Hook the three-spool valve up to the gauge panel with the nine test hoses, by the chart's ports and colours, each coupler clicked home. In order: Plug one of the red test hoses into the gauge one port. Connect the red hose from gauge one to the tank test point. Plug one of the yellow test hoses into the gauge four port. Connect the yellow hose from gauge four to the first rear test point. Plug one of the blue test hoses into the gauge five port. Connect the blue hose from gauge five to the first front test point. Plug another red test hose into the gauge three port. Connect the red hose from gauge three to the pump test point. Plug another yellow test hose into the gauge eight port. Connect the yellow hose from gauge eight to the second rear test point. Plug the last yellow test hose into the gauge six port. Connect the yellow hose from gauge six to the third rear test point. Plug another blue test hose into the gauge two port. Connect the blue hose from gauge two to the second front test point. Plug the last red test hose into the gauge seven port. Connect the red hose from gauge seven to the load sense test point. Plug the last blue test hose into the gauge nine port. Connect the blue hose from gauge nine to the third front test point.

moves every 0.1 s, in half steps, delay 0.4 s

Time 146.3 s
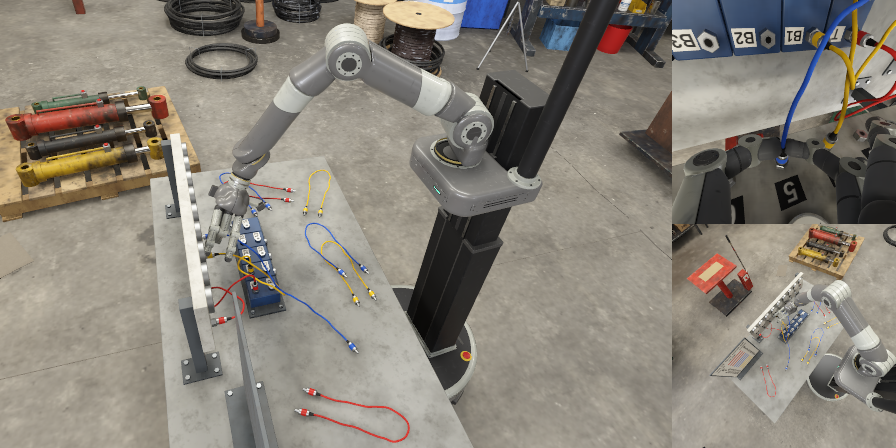C544 R431750488463582456530465411000t500486656i530608669m500510659r470608670e517615514

hold
Ri500497501r500497501
hold
hold
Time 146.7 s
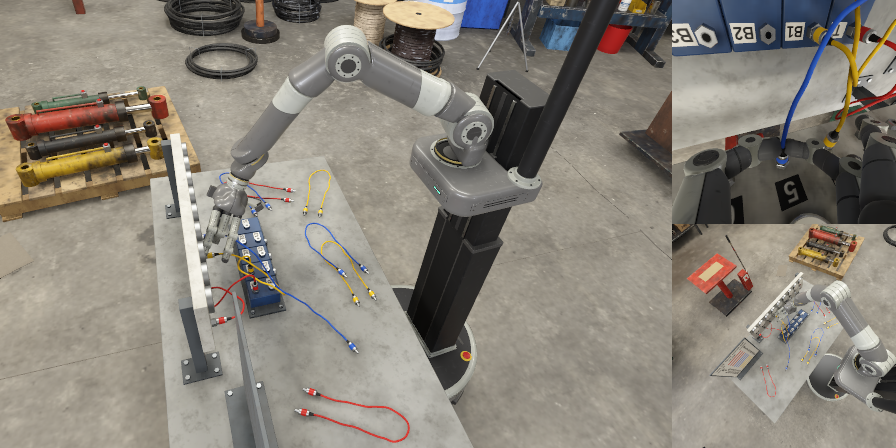C544 R430750487463582456530466411000t500486656i530599675m500510659r470599675e516615514

R486492493
R492492497
R499492498
R504492500
R505494502
hold
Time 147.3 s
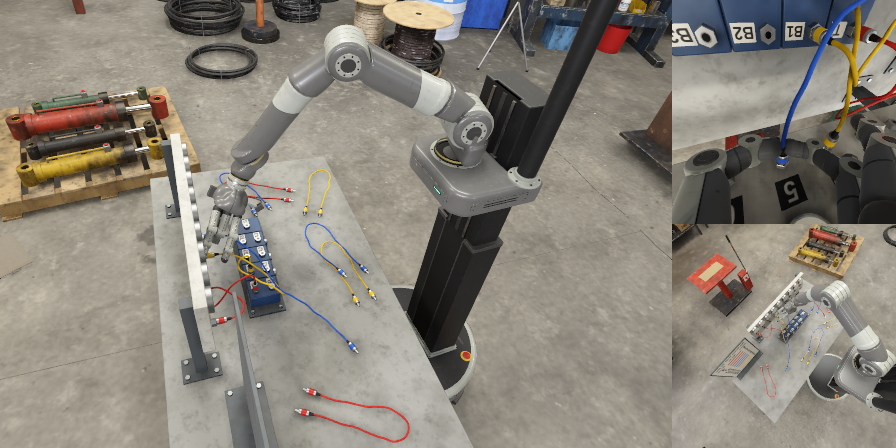C544 R430750487463582456530466411000t500486656i530595676m500509659r470596676e516615514

Rt500518489m500472480r500499501
hold
hold
Rt500515490i500504498m500477483r500504498
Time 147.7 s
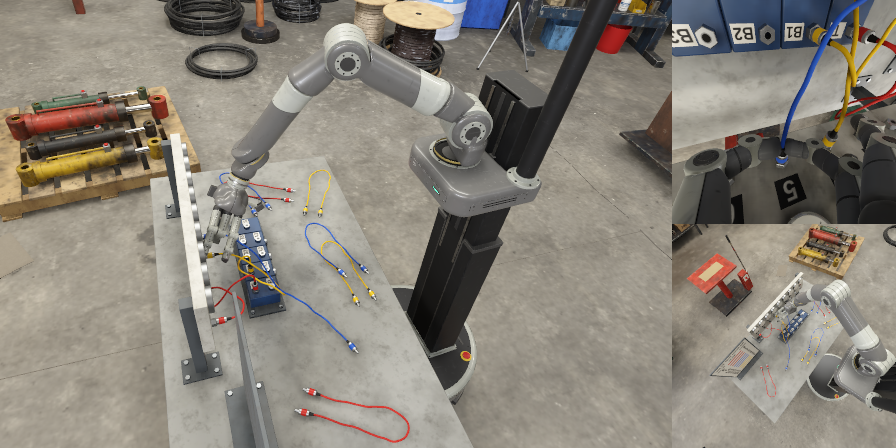C544 R430750487463581456530465411000t500486657i530595676m500509659r470596676e517614514

Rt500505496i500515492m500492493r500515492
Rt500495500i500522487m500506499r500521487
Rt500493501i500521486m500510500r500519488
Rt500492501i500517487m500511501r500514490
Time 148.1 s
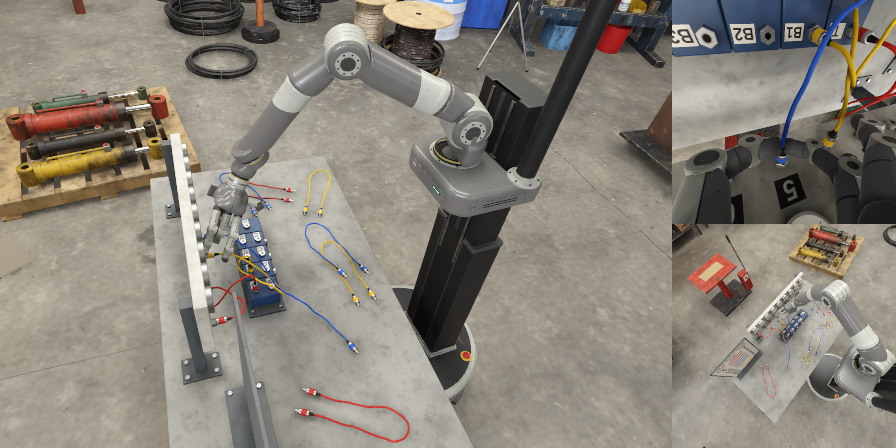C544 R431749487463582456530466411000t500486657i530595676m500509660r470595677e517614514

Rm500508501r500511491
R500500500t500498500m500503501
hold
R512482508m500499500r500504496
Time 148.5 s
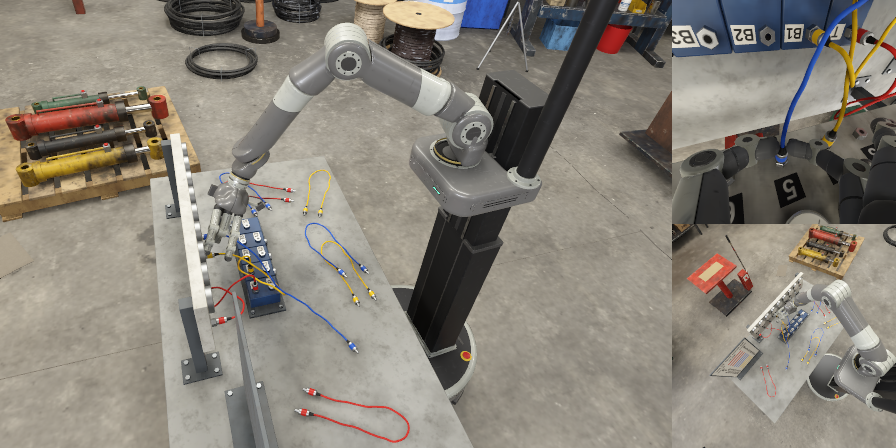C544 R431749487463581456530466411011t500481658i530617663m500515659r470616664e517614514

R529458516
R560454502499496498500
R592466471499492492500r500504496
R607482445502482490500
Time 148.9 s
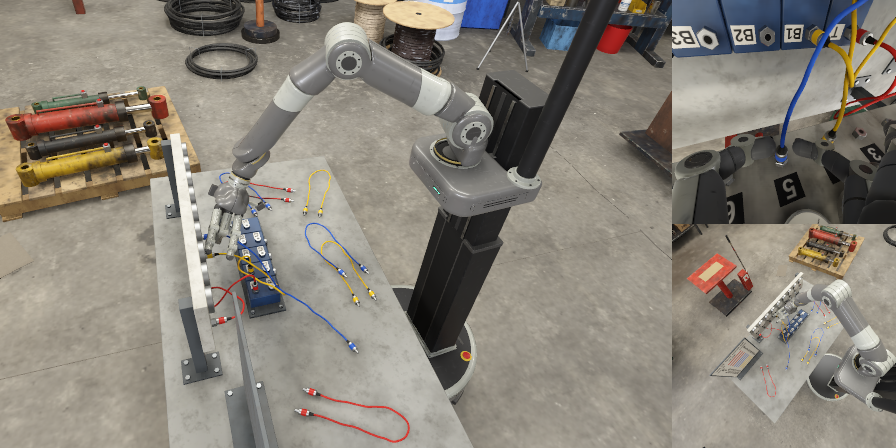C544 R431749487462581456530466411019t500478658i530624657m500520660r470622660e517614514

R610494432504468494500
R608500431504456498500
R603500436505448502500
R597502438505444507500
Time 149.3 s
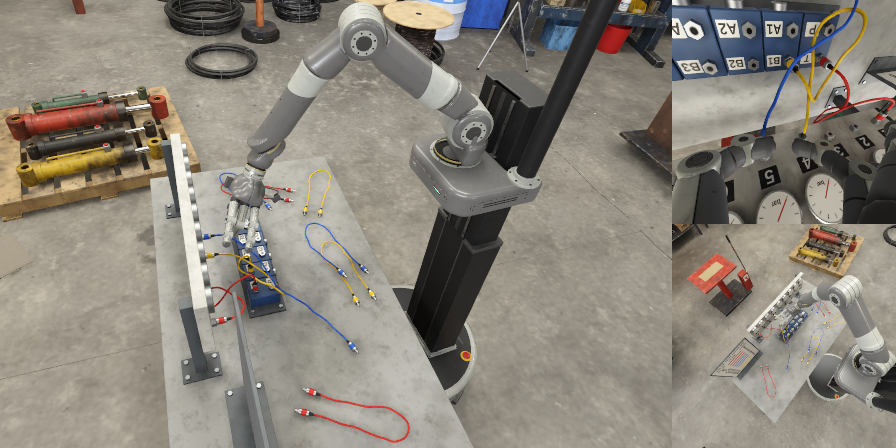C544 R446740485466582454533464413019t500478658i530624657m500520660r470622660e524603515

R597502436503442507500
R597506438501440506500
R597508438499438507500
R595512437497438508500
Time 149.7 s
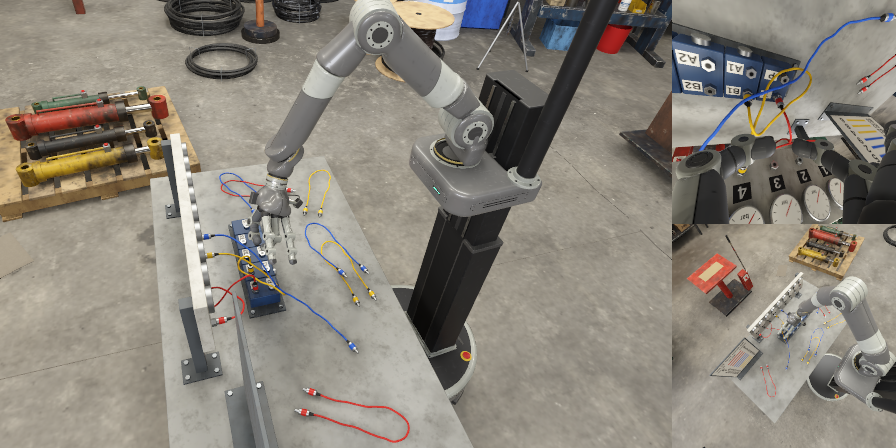C544 R470739471482584449561469427019t500478658i530624657m500520660r470622660e530596510

R595514437497438508500
R593522438495436509500
R592530440495436509500
R590540441495434509500
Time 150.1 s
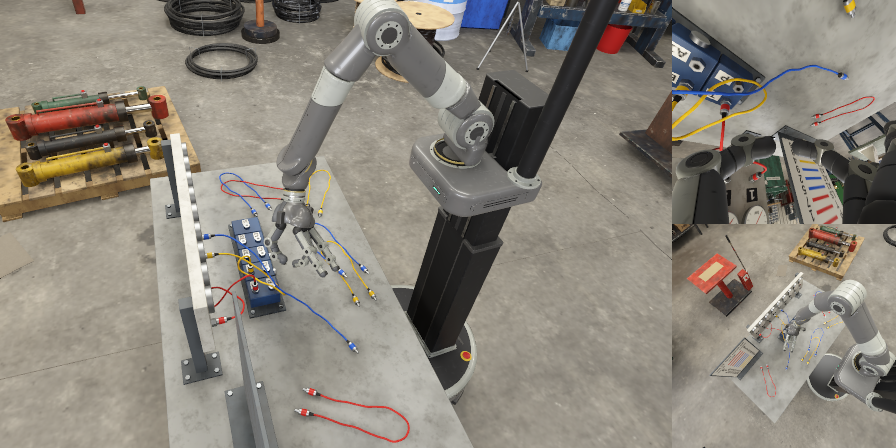C544 R491741457501584445589474462019t500478658i530624657m500520660r470622660e533594505

R586548441493432509500
R582560443495434509500
R577570447499438507500
R564572457502452504500
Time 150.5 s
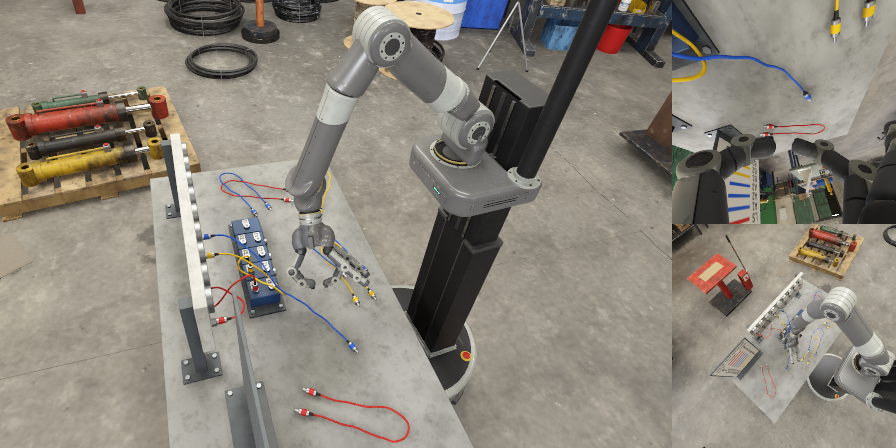C544 R512746443521583448598481510019t500478658i530624657m500520660r470622660e533597497

R544568470503468501500
R523554483503482501500
R508536494
R500520500
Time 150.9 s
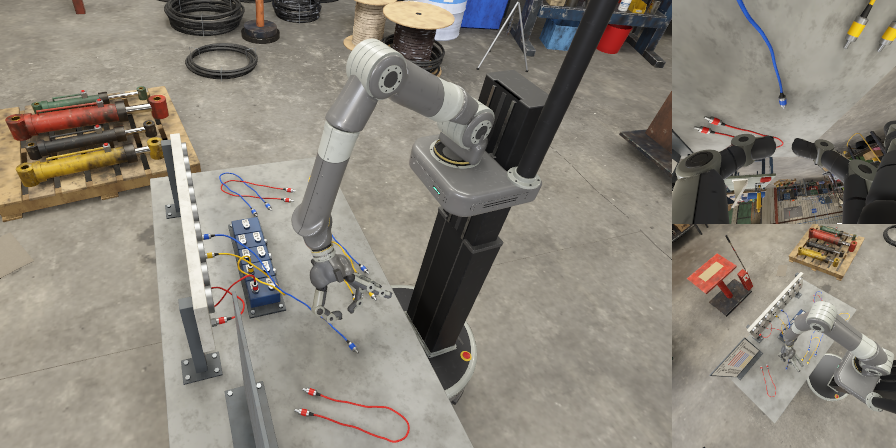C544 R530760432540583461582487555019t500478658i530624657m500520660r470622660e531609482

R501508502
R500502500
R500502500
hold
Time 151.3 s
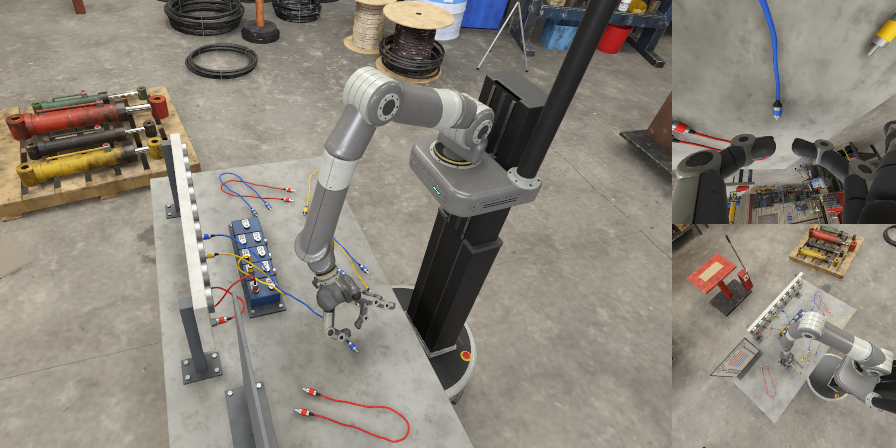C544 R535771428544584467575486565019t500478658i530624657m500520660r470622660e530620473

hold
R498522501
R498544501
R496556502500498500500
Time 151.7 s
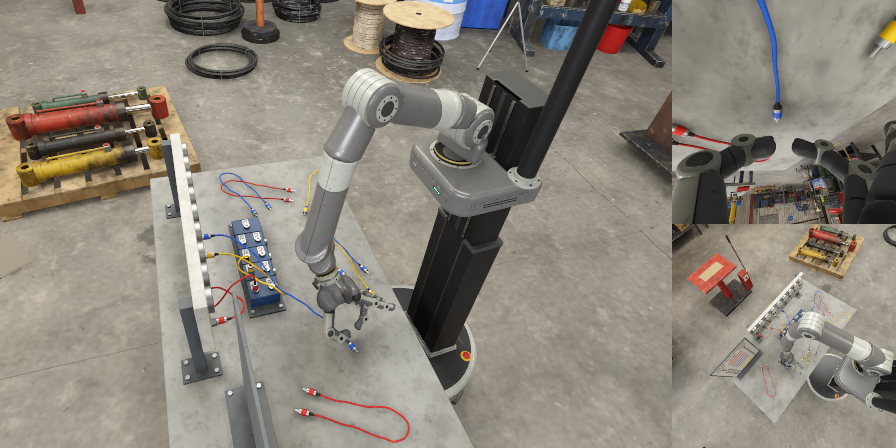C544 R535772428543584467575486564019t500478658i530624657m500520660r470622660e530621473

R496554502
R499546503
R501532502
R501518502
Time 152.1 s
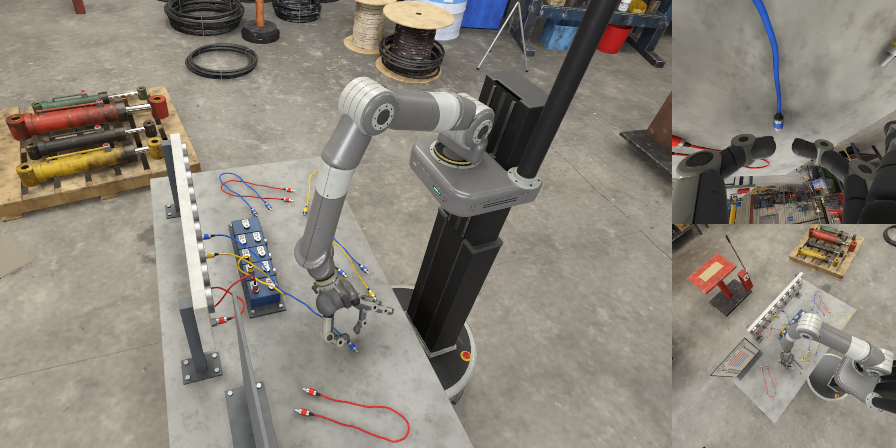C544 R535778429544584467575486564019t500478658i530624657m500520660r470622660e528625472

R500506500
hold
Rt500503501m500495500r500503497
hold
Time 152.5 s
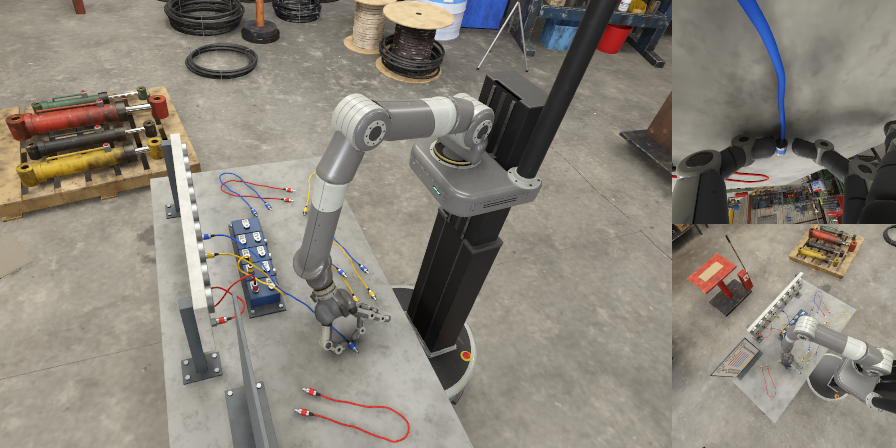C544 R534787429544584467575487565018t500479657i530624657m500520660r470622660e525634471

Rm500495500
Rt500503501m500495500
Rt500498502m500495500
Rt500501500i500499501m500494497r500503497
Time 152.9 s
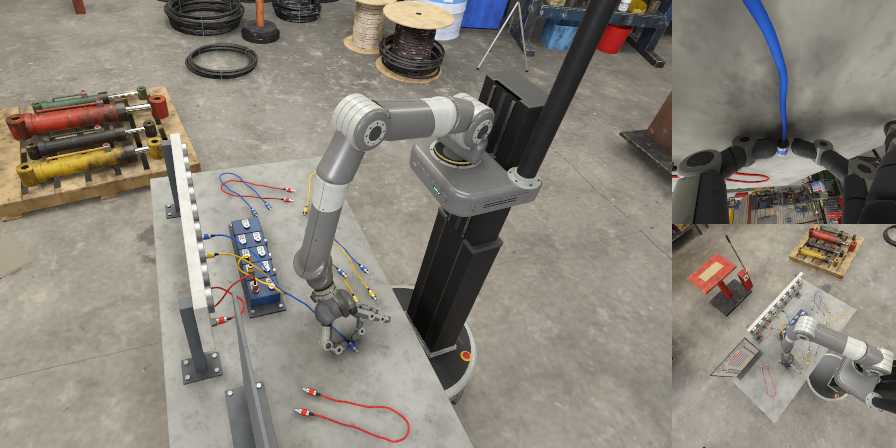C544 R534787429543584467575487565014t500480657i530624657m500518660r470622660e525634471

Rt500508495i500497503m500484489r500499500
Rt500515491i500494505m500475482r500496503
R501500502t500517489i500492506m500473480r500494505
R501492502502500499500t500519490i500492506m500471480r500495504
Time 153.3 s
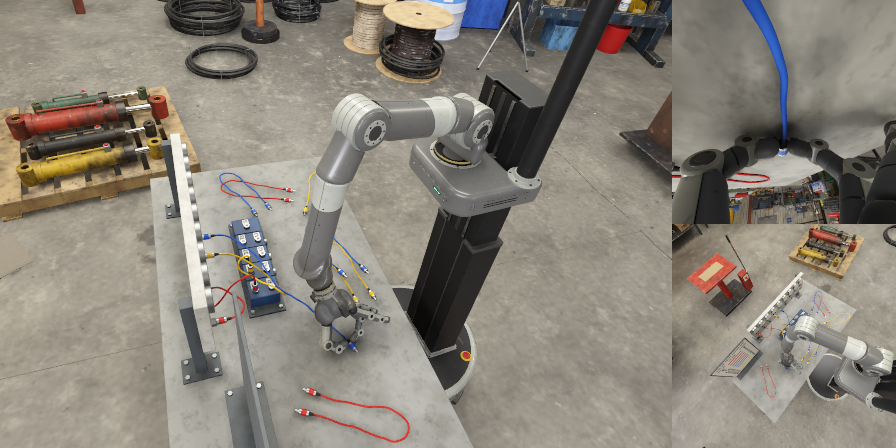C544 R534787429543584467575487565009t500482657i530624657m500514661r470621660e525634471

R503482501t500519489i500492506r500496503
R502474499t500517490i500492505m500475484r500495503
R500464500t500513492i500492505m500480487r500494504
R500450500t500510494i500492505m500485491r500495503
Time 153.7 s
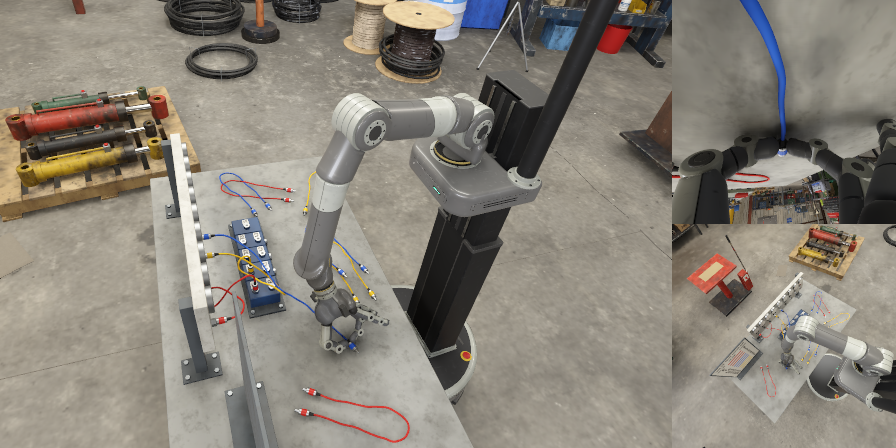C544 R534787429543584467575487565008t500482657i530618662m500513660r470613667e525634471

R500440500t500509495i500492505m500486492r500495503
R501440502i500492504r500497501e515450513
R501452502t500511493i500492504m500483489r500498501
R500468500i500493504m500484490r500497501
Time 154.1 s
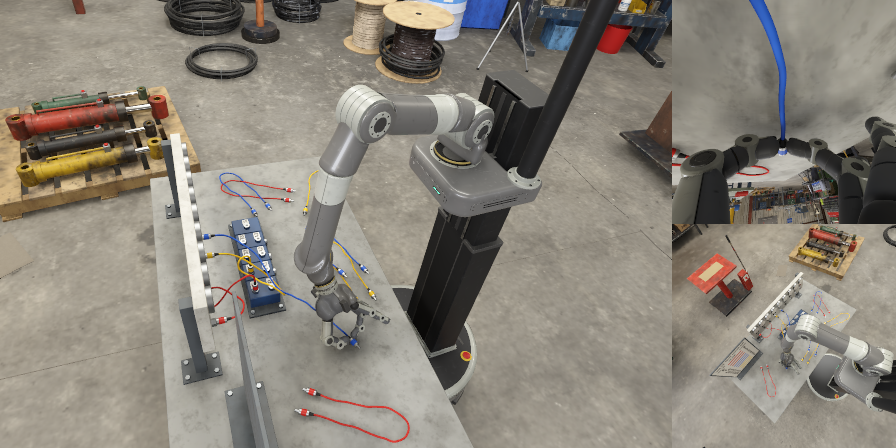C544 R534780429543584467575487565008t500482658i530608668m500513661r470607671e527629471

R500482500t500509494m500486492r500495502
Ri500496503r500496502
Ri500497501r500496502
Rr500496502
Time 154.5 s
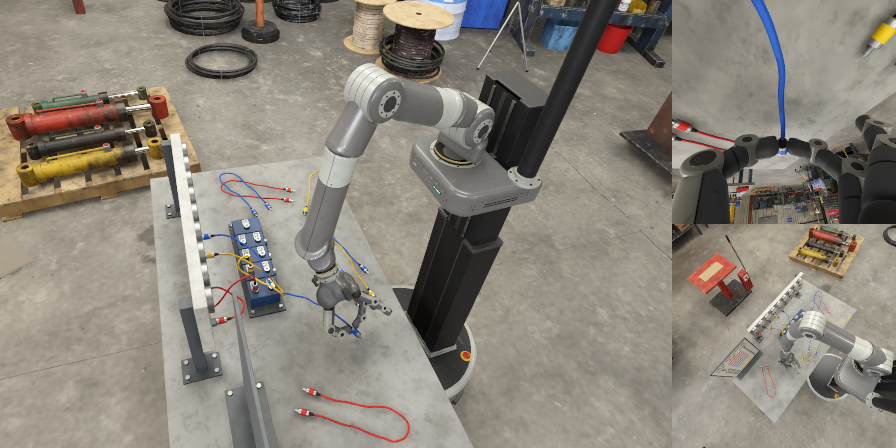C544 R534768429543584468575487565008t500482658i530599673m500513661r470603673e531618474

hold
R493486505
R482466514
R458454534499490503500
R433454555499472507500
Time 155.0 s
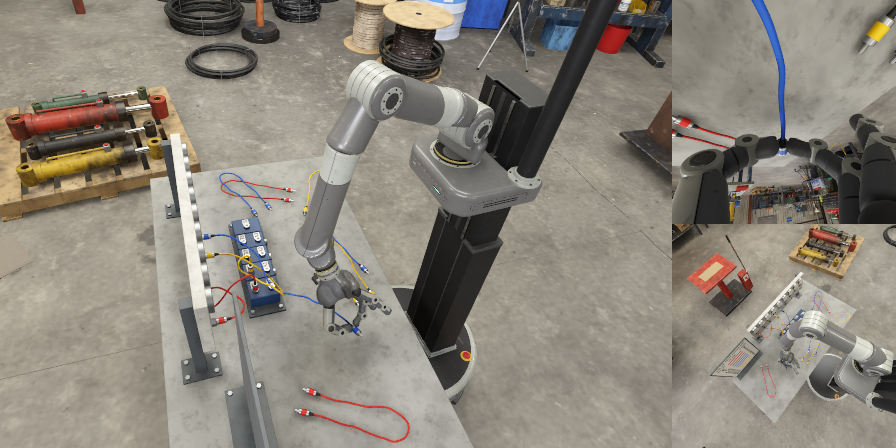C544 R534767429543584468575486565008t500482658i530594677m500513661r470598675e532616474

R419460564504456518500t500512493i500501500m500483490r500499500
R423464559513450534500t500513492m500480488
R437468551521450548500t500515490m500478485
R446472547522454556500t500517489m500475483
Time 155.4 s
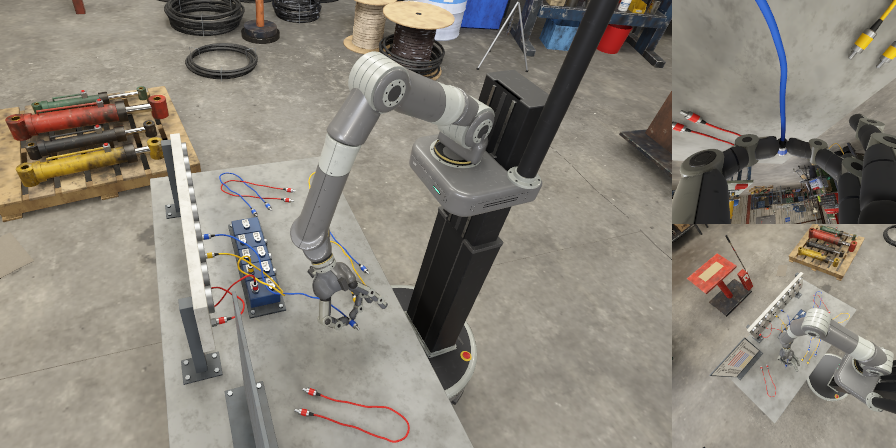C544 R530761433543584469573487567008t500482658i530594676m500513661r470596676e533612477

R447474545518456562500t500518488m500473481
R448476546514458563500t500519487m500471480
R450476546512466562500
R454478544508476560500e578484464
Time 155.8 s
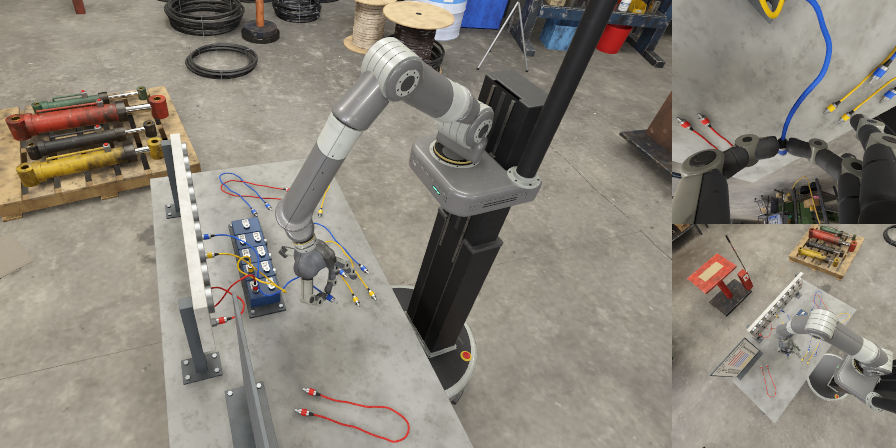C544 R513753446530595489548495588008t500482658i530595676m500513661r470594676e541604474

R454480544508482560500
R452480545511492561500
R451480548508500560500e539528450
R449482548507502562500e525548443
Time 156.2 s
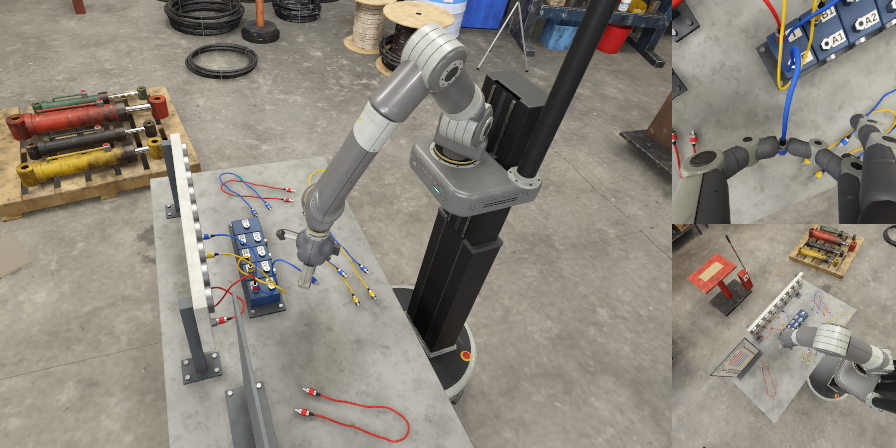C544 R501748457486599502520501598008t500482658i530595676m500513661r470594676e558594469

R445484550508502564500
R442494552508502558500
R434518555507500545500
R438546549505500531500
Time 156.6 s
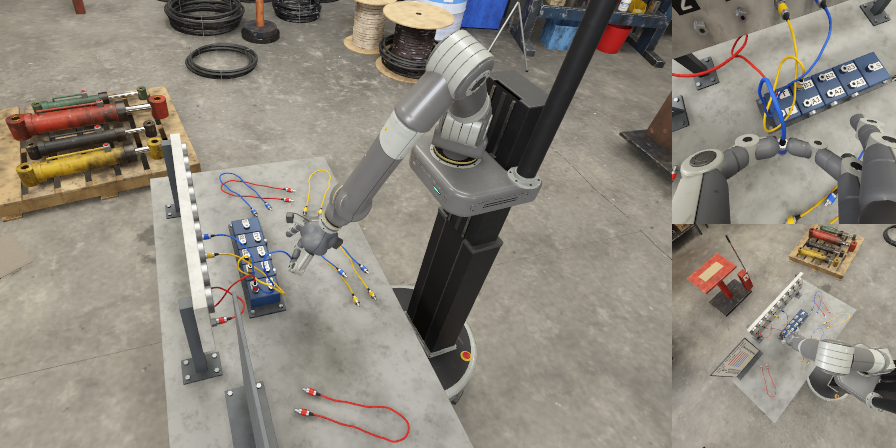C544 R489743466446584505512502599008t500482658i530595676m500513661r470594676e568595461

R458570529
R482570510501500506500
R497550503
R501528502
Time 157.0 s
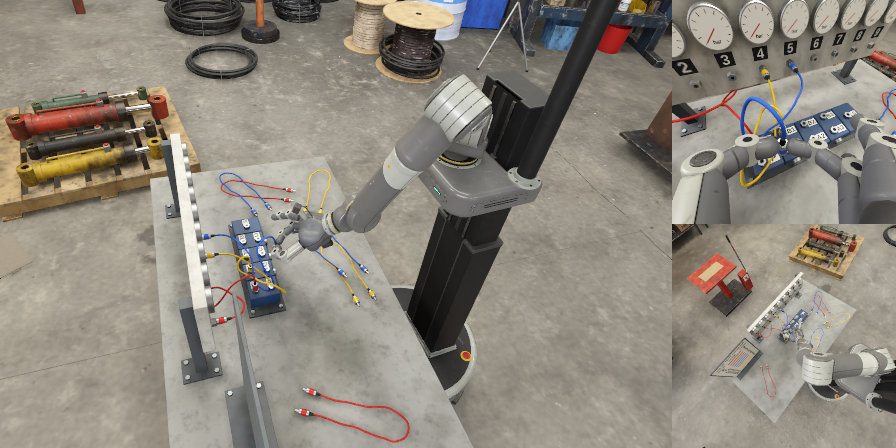C544 R476742478418557509511501599008t500482658i530595676m500513661r470595676e567613448

R499514503i500499500m500473481
R498506501t500516489i500496501m500478486r500497501
R500504500t500512491i500494503m500483490r500494502
R500502500t500510493i500497502m500487493r500496502
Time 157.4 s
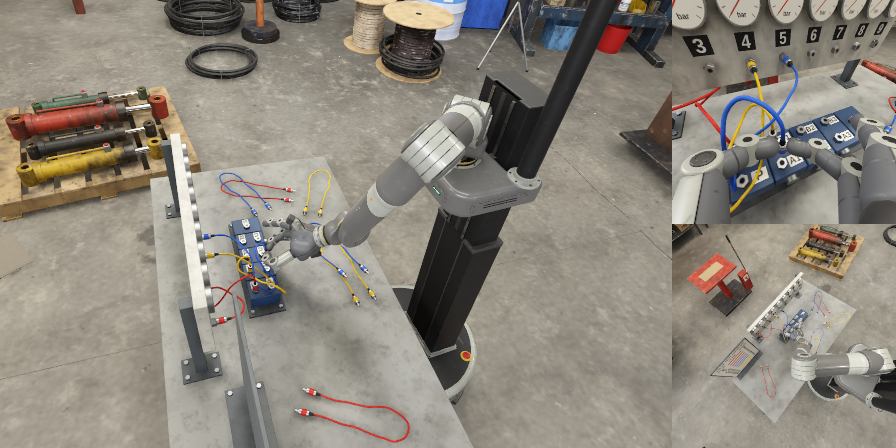C544 R470755481414551509511501599008t500482658i530595676m500513661r470595676e560632443

Ri500500501r500499500
Ri500502499r500503499
hold
Ri500503498r500503499
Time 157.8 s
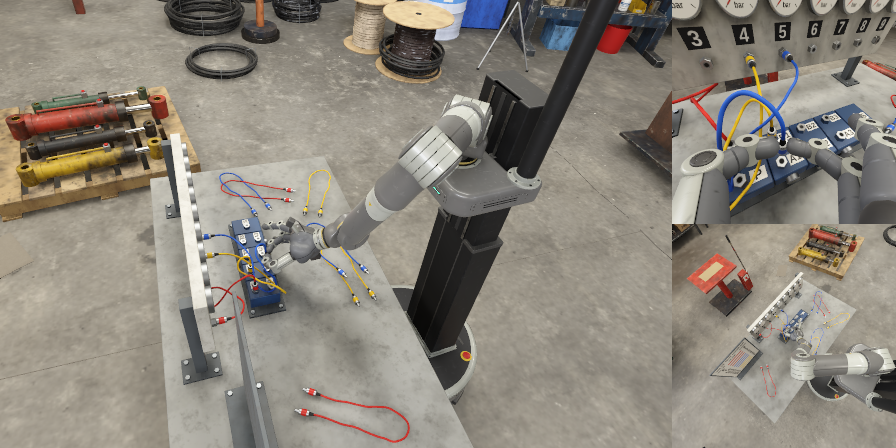C544 R470757482414551509511501599008t500482658i530592677m500513661r470592677e559634442

R502504499502500499500
R504512498506496498500
R504518498507494495500
R502518499
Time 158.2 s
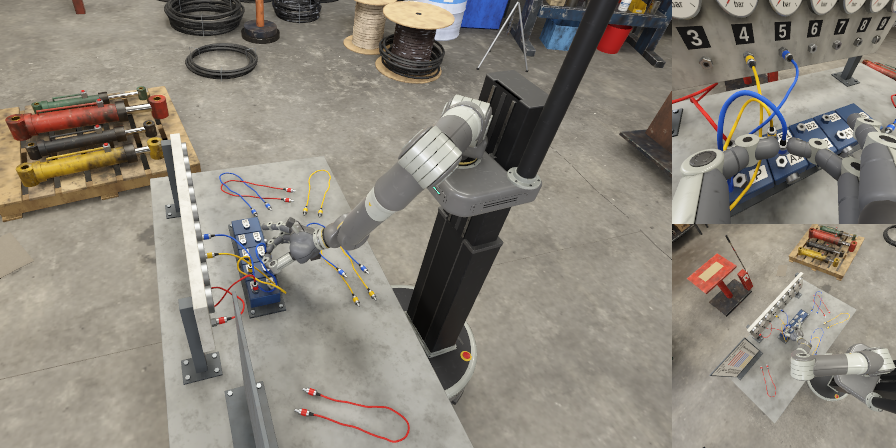C544 R470757482414551509512501599008t500482658i530592677m500513661r470593677e559634442

R500516500502500499500
R500512500
R500510500t500510495m500483490
R500508500
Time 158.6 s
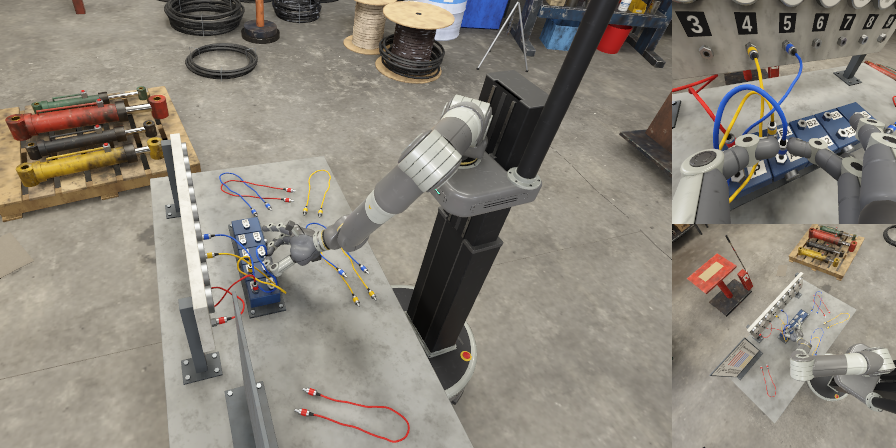C544 R470760481415552509509498600008t500482658i530594676m500513661r470593677e559636442

R500508500
R500508500
R501508502
R500508500
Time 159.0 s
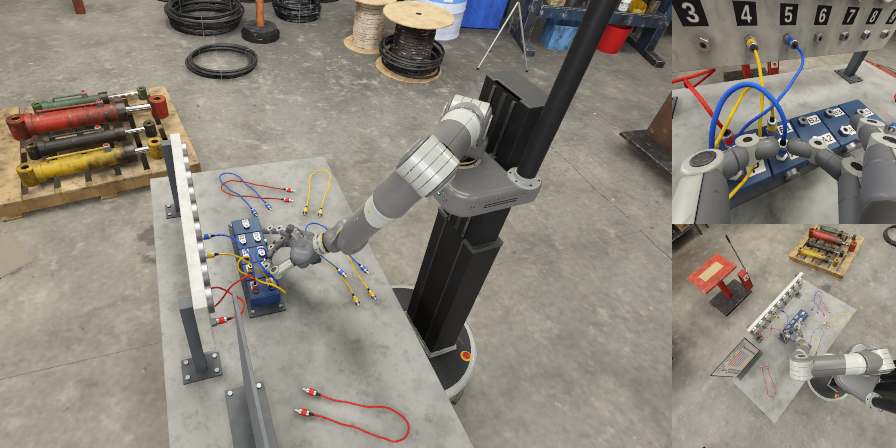C544 R470763481415552509509497600008t500482658i530594676m500513661r470593677e559638441

R500510500t500512493m500481488r500501500
R500512500t500514492m500478486
R500512500t500516490m500475483
Rt500518489m500473481
